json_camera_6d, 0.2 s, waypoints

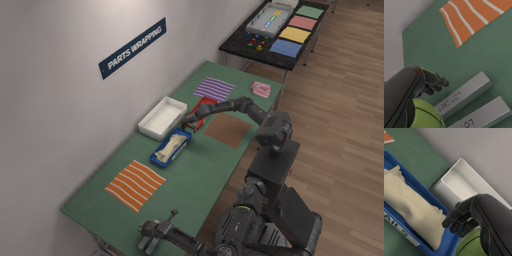R -30 17 1728, 1 69 73, -93 -27 26, 59, tips 8 -1 124, 21 72 125, 4 72 125, -13 72 122, -28 70 110. L -195 528 1377, 1 69 73, 86 36 -36, 94, tips 15 8 124, 21 -101 126, 4 -101 125, -13 -102 122, -28 -101 104. Base. Camera 1407, -1 -69 -73
{"right": {"position": [-0.030, 0.017, 1.728], "rotation": [-0.372, 0.677, -0.635, -0.928, -0.266, 0.261], "gripper": 0.059, "thumb": [0.008, -0.001, 0.124], "index": [0.021, 0.072, 0.125], "middle": [0.004, 0.072, 0.125], "ring": [-0.013, 0.072, 0.122], "little": [-0.028, 0.070, 0.110]}, "left": {"position": [-0.195, 0.528, 1.377], "rotation": [0.514, -0.629, 0.584, 0.858, 0.365, -0.362], "gripper": 0.094, "thumb": [0.015, 0.008, 0.124], "index": [0.021, -0.101, 0.126], "middle": [0.004, -0.101, 0.125], "ring": [-0.013, -0.102, 0.122], "little": [-0.028, -0.101, 0.104]}, "base": [0.000, 0.000, 0.000]}

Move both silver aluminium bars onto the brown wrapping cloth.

{"right": {"position": [-0.030, 0.017, 1.728], "rotation": [-0.372, 0.677, -0.635, -0.928, -0.263, 0.263], "gripper": 0.058, "thumb": [0.008, -0.001, 0.124], "index": [0.021, 0.073, 0.126], "middle": [0.004, 0.072, 0.125], "ring": [-0.013, 0.072, 0.122], "little": [-0.028, 0.070, 0.109]}, "left": {"position": [-0.195, 0.534, 1.383], "rotation": [0.514, -0.623, 0.590, 0.858, 0.359, -0.368], "gripper": 0.093, "thumb": [0.015, 0.008, 0.125], "index": [0.021, -0.100, 0.126], "middle": [0.004, -0.101, 0.125], "ring": [-0.013, -0.102, 0.122], "little": [-0.028, -0.101, 0.104]}, "base": [0.000, 0.000, 0.000]}
